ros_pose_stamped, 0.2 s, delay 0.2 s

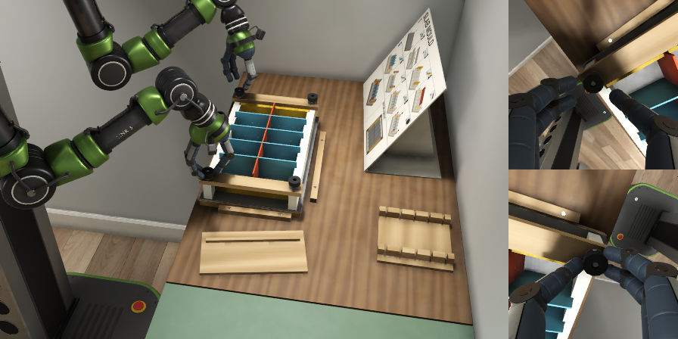R 446 48 959, -7 -2 -100, -92 -40 7, 21, tips 0 -19 146, 12 20 147, -12 19 147. L 449 396 989, -5 4 -100, 76 -64 -7, 36, tips 0 27 146, 12 -26 147, -12 -26 146. Base. Camera 737 -955 1833, -14 75 -64, 98 18 0
right_pose: {position: {x: 0.4460, y: 0.0479, z: 0.9591}, orientation: {x: 0.835, y: -0.549, z: -0.020, w: 0.028}}
right_gripper: {position: 0.0213}
right_thumb: {thumb_x: 0.0000, thumb_y: -0.0192, thumb_z: 0.1459}
right_index: {index_x: 0.0115, index_y: 0.0198, index_z: 0.1473}
right_middle: {middle_x: -0.0115, middle_y: 0.0187, middle_z: 0.1467}
left_pose: {position: {x: 0.4495, y: 0.3959, z: 0.9894}, orientation: {x: -0.906, y: -0.423, z: 0.014, w: 0.031}}
left_gripper: {position: 0.0360}
left_thumb: {thumb_x: 0.0000, thumb_y: 0.0269, thumb_z: 0.1455}
left_index: {index_x: 0.0115, index_y: -0.0262, index_z: 0.1469}
left_middle: {middle_x: -0.0115, middle_y: -0.0263, middle_z: 0.1464}
base: {forward: 0.0000, left: 0.0000, turn_left: 0.000}

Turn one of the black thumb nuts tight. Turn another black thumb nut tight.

right_pose: {position: {x: 0.4471, y: 0.0490, z: 0.9586}, orientation: {x: 0.724, y: -0.688, z: -0.026, w: 0.026}}
right_gripper: {position: 0.0026}
right_thumb: {thumb_x: 0.0000, thumb_y: 0.0032, thumb_z: 0.1348}
right_index: {index_x: 0.0115, index_y: -0.0007, index_z: 0.1392}
right_middle: {middle_x: -0.0115, middle_y: -0.0019, middle_z: 0.1387}
left_pose: {position: {x: 0.4497, y: 0.3958, z: 0.9893}, orientation: {x: -0.906, y: -0.423, z: 0.015, w: 0.031}}
left_gripper: {position: 0.0364}
left_thumb: {thumb_x: 0.0000, thumb_y: 0.0262, thumb_z: 0.1451}
left_index: {index_x: 0.0115, index_y: -0.0266, index_z: 0.1469}
left_middle: {middle_x: -0.0115, middle_y: -0.0262, middle_z: 0.1463}
